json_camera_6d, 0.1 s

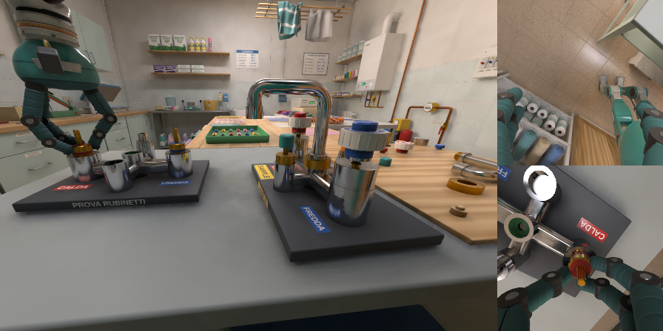R -293 -40 306, -4 94 33, -75 19 -63, 10, tips 0 -17 144, 12 18 146, -12 3 141. L -421 -42 -198, 0 94 34, 79 -21 58, 126, tips 0 75 145, 12 -74 147, -12 -74 147. Base. Head -38 20. Camera 1009, 0 -94 -34
{"right": {"position": [-0.293, -0.040, 0.306], "rotation": [0.661, 0.269, -0.701, -0.749, 0.191, -0.634], "gripper": 0.010, "thumb": [0.000, -0.017, 0.144], "index": [0.012, 0.018, 0.146], "middle": [-0.012, 0.003, 0.141]}, "left": {"position": [-0.421, -0.042, -0.198], "rotation": [-0.616, -0.273, 0.739, 0.788, -0.208, 0.580], "gripper": 0.126, "thumb": [0.000, 0.075, 0.145], "index": [0.012, -0.074, 0.147], "middle": [-0.012, -0.074, 0.147]}, "base": [0.000, 0.000, 0.000], "head": [-0.665, 0.349]}

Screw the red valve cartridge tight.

{"right": {"position": [-0.291, -0.040, 0.303], "rotation": [0.648, 0.268, -0.713, -0.761, 0.190, -0.621], "gripper": 0.000, "thumb": [0.000, 0.017, 0.122], "index": [0.012, -0.017, 0.127], "middle": [-0.012, -0.005, 0.137]}, "left": {"position": [-0.420, -0.042, -0.199], "rotation": [-0.616, -0.274, 0.739, 0.788, -0.208, 0.580], "gripper": 0.126, "thumb": [0.000, 0.075, 0.145], "index": [0.012, -0.074, 0.147], "middle": [-0.012, -0.074, 0.147]}, "base": [0.000, 0.000, 0.000], "head": [-0.662, 0.348]}
